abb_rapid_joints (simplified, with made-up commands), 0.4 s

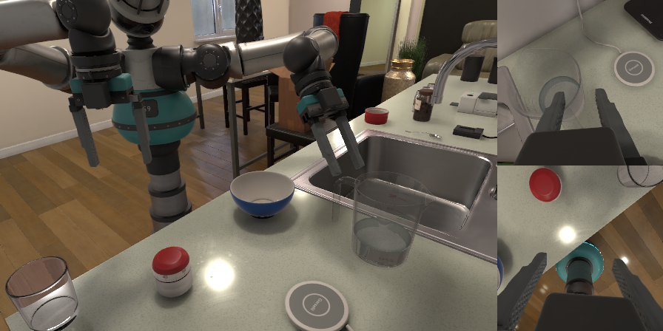R joints 112 12 -92 83 -69 95 -109, 399 32 213, 0 0 -100, 0 -100 0, 80. L joints 28 100 -23 122 66 -65 51, 415 427 180, 61 26 -75, 30 -95 -8, 36. Torso joints 264. Camera 909 235 437, -89 3 -45, 6 100 -4
T_ROB_R: MoveAbsJ [112.2,12.0,-91.9,82.8,-68.8,95.4,-108.5], v10, fine, tool0;
T_ROB_R: g_MoveTo 80.0;
T_ROB_L: MoveAbsJ [28.0,99.9,-22.6,121.8,66.1,-65.1,51.5], v10, fine, tool0;
T_ROB_L: g_MoveTo 36.5;
Set_torso [264.3];

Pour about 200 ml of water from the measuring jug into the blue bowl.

T_ROB_L: MoveAbsJ [25.2,86.7,-20.2,113.7,57.2,-68.1,45.8], v150, fine, tool0;
